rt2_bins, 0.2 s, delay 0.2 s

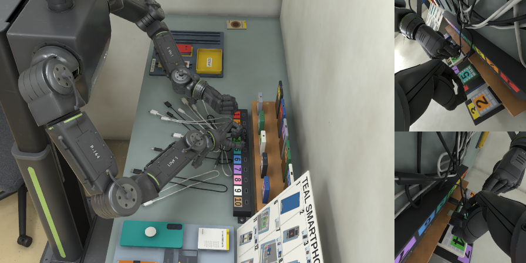R 538 14 72, 93 5 -35, -6 100 0, 2, tips 15 29 90, 15 50 92, 6 38 53, -9 36 47, -19 36 42. L 510 136 105, 96 23 -14, -23 97 1, 0, tips 14 -33 90, 16 -42 91, 6 -37 57, -9 -35 51, -18 -34 46. Base. Camera 492 -991 1109, -7 70 -71, 99 11 0

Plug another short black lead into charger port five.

0 128 128 128 128 128 128 255 127 122 132 127 133 131 128 128 128 128 128 128 128 128 128 128 128 128 128 128 128 255 128 128 128 128 128 128 128 128 128 128 128 128 128 128 128 128 128 128
